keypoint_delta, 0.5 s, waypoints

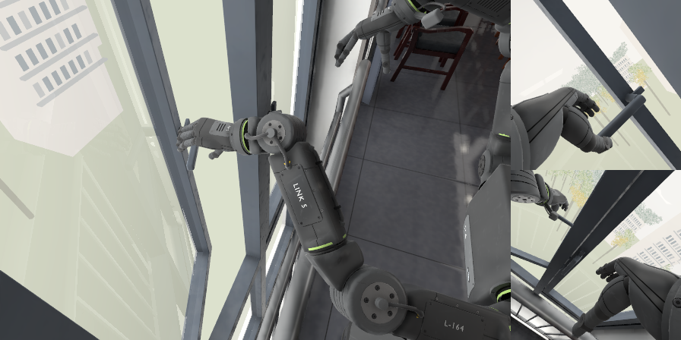R 219 340 609, 0 100 0, -93 0 36, 81, tips 13 -10 103, 18 89 104, 3 90 105, -11 90 102, -24 88 86. L -124 441 471, -49 84 22, 82 53 -22, 46, tips 13 -10 105, 18 -69 106, 3 -68 105, -10 -69 102, -23 -70 92. Camera 1957, -2 74 68, 100 2 0

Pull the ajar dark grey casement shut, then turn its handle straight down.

R499500500 L459563516486491506514509498t500492500i500511500m500510500r500510500l499509500
